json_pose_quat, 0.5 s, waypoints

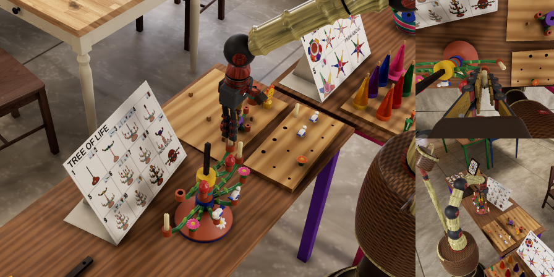R 481 384 280, 1 0 -100, 16 -99 0, 11. Base. Camera -284 1311 1387, 49 -53 -69, -71 -71 4
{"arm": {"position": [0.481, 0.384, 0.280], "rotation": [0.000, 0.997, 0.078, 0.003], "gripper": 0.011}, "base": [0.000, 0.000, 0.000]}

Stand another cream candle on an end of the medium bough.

{"arm": {"position": [0.480, 0.384, 0.270], "gripper": 0.007}}
